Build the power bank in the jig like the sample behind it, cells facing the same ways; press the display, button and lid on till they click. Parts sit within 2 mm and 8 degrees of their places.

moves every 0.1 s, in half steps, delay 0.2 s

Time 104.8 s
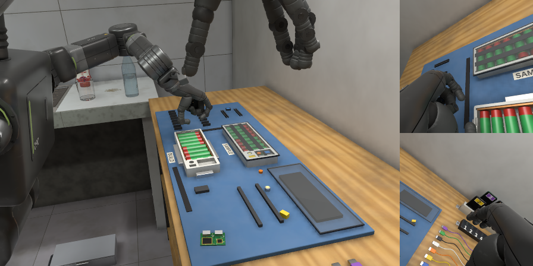C524 R510517335500600500598500521096t515488623i521606624m504606625r487607622l472604602e451514277 L491588464500600501421501439020t517478607i517430608m506456574r490459566l479461559e434531519

L514498514500464500500t500495498i502510496m500500498r500500498l500500499
L514500514500464500500t500503500i500502500m500501500r500500501l500500501
L514498514500464500500t501498501m500500501e522492480
L514498514500464500500t501499500i500501501m500500501r500500501l501500501e522474474
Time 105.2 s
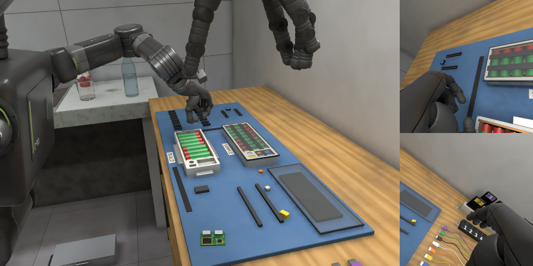C524 R510517335500600500598500521096t515488623i521606624m504606625r487607622l472604602e450514277 L495588467500600500439500421011t517473605i518437605m506456573r490459565l478461559e439532515

L516498515501464499500t501489497i502510496m500500498r500500498l501500498e521468473
L516498515501464499500t500499500i500500501m499500500r500501500l501500500e519472474
L516500515500464500500i499496501m500500501r500500501e519476474
L516500515500464500500r500500501l500500501e519474471
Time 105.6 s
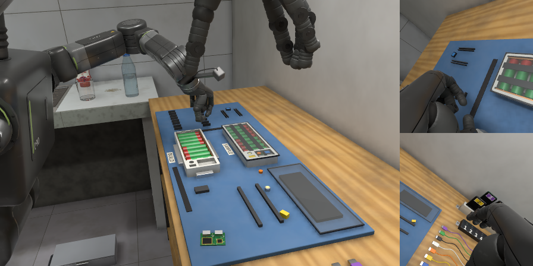C524 R510517335500600500598500521096t515488623i521606624m504606625r487607622l472604602e450514277 L499588469500600501461500408004t518468605i519442605m506457573r490459565l479461559e443528510

L516498515500464500500e519472469
L514496514500466500500e518476470
L514500514500464500500e518486473
L514500514500464500500e519490471
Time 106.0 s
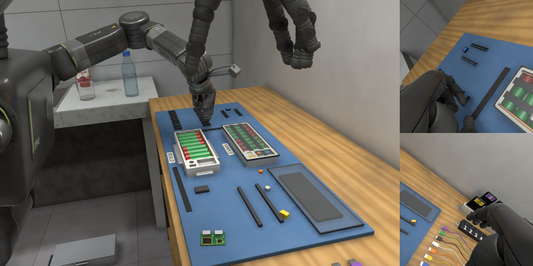C524 R510517335500600500598500521096t515488623i521606624m504606625r487607622l472604602e450514277 L502588472500600500485500401010t518471606i518436607m506457574r490460566l479461560e447523504

L514504514500466500500e518492473
L513510513501470499500e515494476
L507518510501478499500e515506481
L503526506e508514494
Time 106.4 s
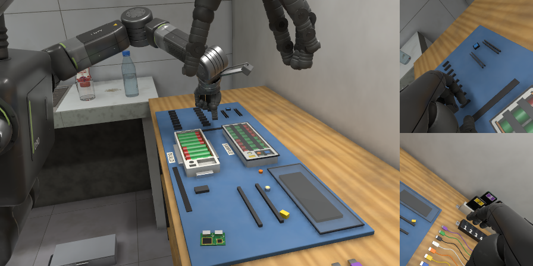C524 R510517335500600500598500521096t515488623i521606624m504606625r487607622l472604602e450514277 L506589475499600500510500400010t518471606i518435607m506457574r490460566l479461560e450520499

L499524504e506516500
L499514501e504510499
hold
L497498500499500499500
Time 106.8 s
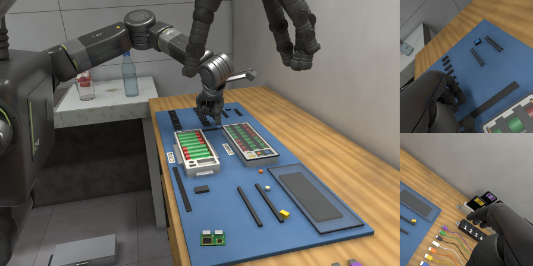C524 R510517335500600500598500521096t515488623i521606624m504606625r487607622l472604602e451515277 L506594476499600501517501401010t518471606i518435607m506457574r490460566l479461560e453522497

hold
hold
L497506503
L496514504
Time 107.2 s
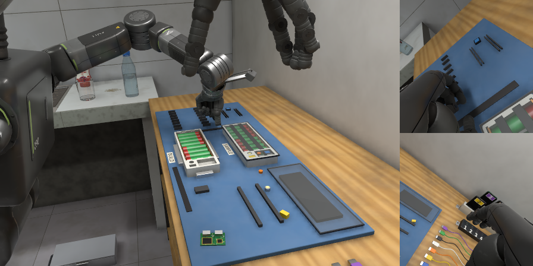C524 R510517335500600500598500521096t515488623i521606624m504606625r487607622l472604602e450514277 L506594475500600500517500401010t518471606i518435607m506457574r490460566l479461560e453522497

L496522504
L496526504499500499500
L497524503
L497518503
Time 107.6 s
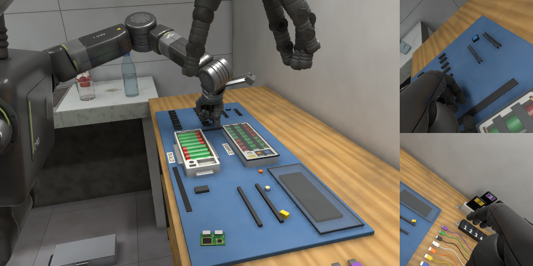C524 R510517335500600500598500521096t515488623i521606624m504606625r487607622l472604602e450514277 L506597476500600500517500401010t518471606i518435607m506457574r490460566l479461560e453524497

L499508501
Li500500501
hold
Li500499501
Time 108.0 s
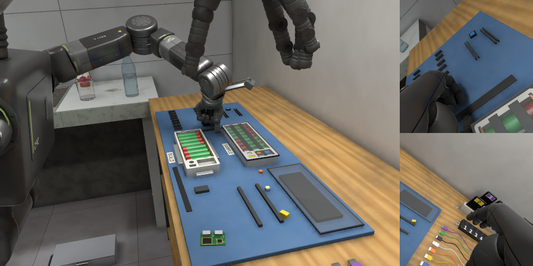C524 R510517335500600500598500521096t515488623i521606624m504606625r487607622l472604602e450514277 L506600476500600500517500401010t518471606i518436607m506457574r490460566l479461560e453526498

hold
Lt500495500i500504501
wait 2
L499500499t500498500i501505500
hold
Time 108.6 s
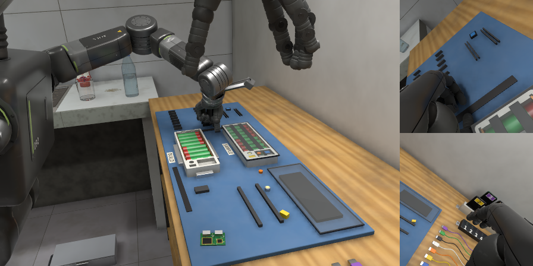C524 R510517335500600500598500521096t515488623i521606624m504606625r487607622l472604602e450514277 L506600476500600500517500401006t518467606i518437608m506457574r490460566l479461560e453526498

Lt500498500i501505500
L499498499t500498500i500505500
Lt500498500
Lt500502500i499500500
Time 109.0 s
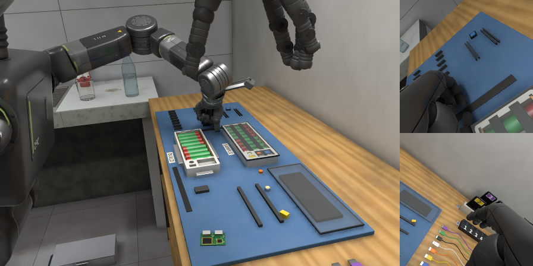C524 R510517335500600500598500521096t515488623i521606624m504606625r487607622l472604602e450514277 L506600476500600500517500401001t518465606i519441608m506457574r490460566l479461560e453526498

Lt500500499i500502499m500500498r500500499l500500499
Lm500500497r500500497l500500497
Lt500498499i500503499m500500497
Lm500500497r500500497l500500497
Lm500500497r500499498l500499498
